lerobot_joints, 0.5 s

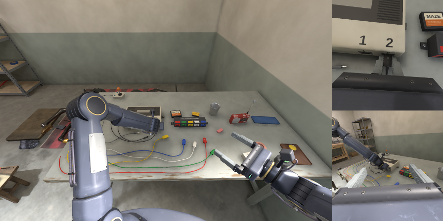R joints 24 -5 -7 141 84 68 34, 362 -160 287, 64 77 -7, 77 -64 -1, 110. L joints 6 49 15 100 73 -35 101, 608 177 30, 60 10 -79, 18 -98 1, 19. Torso joints 480. Camera 51 13 701, 73 12 -67, 17 -99 0
{"right_j1.pos": 24.1, "right_j2.pos": -4.7, "right_j3.pos": -6.7, "right_j4.pos": 140.9, "right_j5.pos": 83.9, "right_j6.pos": 67.9, "right_j7.pos": 34.2, "right_grip.pos": 100, "left_j1.pos": 6.4, "left_j2.pos": 49.3, "left_j3.pos": 15.4, "left_j4.pos": 100.1, "left_j5.pos": 72.5, "left_j6.pos": -34.6, "left_j7.pos": 101.0, "left_grip.pos": 18, "t1.pos": 480.1}

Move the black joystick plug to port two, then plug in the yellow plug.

{"right_j1.pos": 24.1, "right_j2.pos": -4.8, "right_j3.pos": -6.7, "right_j4.pos": 140.8, "right_j5.pos": 83.9, "right_j6.pos": 67.9, "right_j7.pos": 34.4, "right_grip.pos": 100, "left_j1.pos": 6.4, "left_j2.pos": 49.2, "left_j3.pos": 15.6, "left_j4.pos": 101.2, "left_j5.pos": 69.4, "left_j6.pos": -35.2, "left_j7.pos": 104.2, "left_grip.pos": 0, "t1.pos": 480.1}
